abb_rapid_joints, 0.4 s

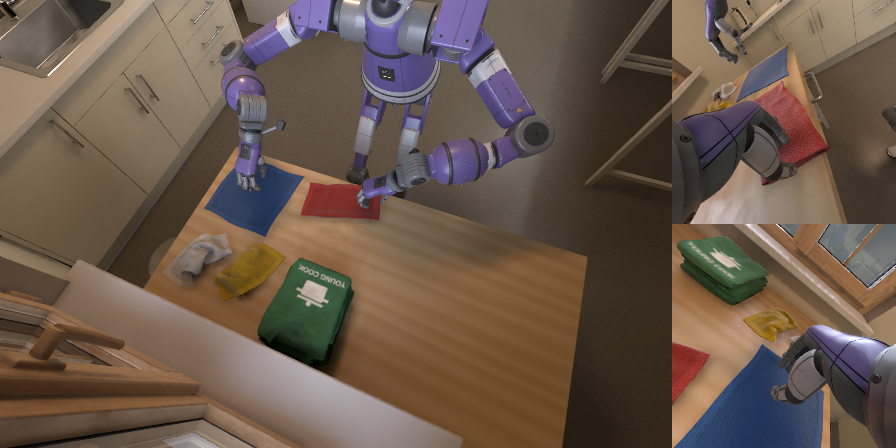R joints 62 59 -39 120 43 -78 45, 503 -244 943, 0 0 -100, 100 3 0, 31, tips 15 24 125, 21 70 126, 4 70 126, -13 69 122. L joints 75 56 -74 119 73 -49 -18, 393 93 852, 0 0 -100, -27 96 0, 32, tips 15 -24 125, 21 -70 125, 4 -71 125, -13 -71 121. Torso joints 441. Base. Camera 921 266 1816, -37 -24 -90, -39 92 -8
T_ROB_R: MoveAbsJ [62.4,58.7,-39.4,120.1,43.5,-77.8,45.4], vmax, fine, tool0;
T_ROB_R: g_MoveTo 30.6;
T_ROB_R: Set_thumb [15.4,24.2,124.7];
T_ROB_R: Set_index [20.5,69.7,125.8];
T_ROB_R: Set_middle [4.0,69.9,125.7];
T_ROB_R: Set_ring [-12.7,69.4,121.6];
T_ROB_L: MoveAbsJ [74.8,55.9,-73.6,119.1,72.9,-49.5,-17.5], vmax, fine, tool0;
T_ROB_L: g_MoveTo 31.7;
T_ROB_L: Set_thumb [14.9,-23.5,124.6];
T_ROB_L: Set_index [21.1,-69.9,125.1];
T_ROB_L: Set_middle [3.9,-70.5,125.2];
T_ROB_L: Set_ring [-12.9,-70.8,121.2];
Set_torso [441.1];
Set_base [0.0,0.0,0.0];

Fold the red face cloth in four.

T_ROB_R: MoveAbsJ [62.5,58.6,-39.5,120.0,43.4,-77.8,45.4], vmax, fine, tool0;
T_ROB_R: Set_thumb [15.5,24.1,124.7];
T_ROB_R: Set_index [20.5,69.6,125.9];
T_ROB_R: Set_middle [4.0,69.8,125.7];
T_ROB_R: Set_ring [-12.7,69.5,121.7];
T_ROB_L: MoveAbsJ [73.1,55.0,-74.3,117.1,71.8,-47.8,-18.8], vmax, fine, tool0;
T_ROB_L: g_MoveTo 32.0;
T_ROB_L: Set_thumb [15.3,-24.1,123.9];
T_ROB_L: Set_index [21.1,-70.0,125.1];
T_ROB_L: Set_middle [4.0,-69.8,125.2];
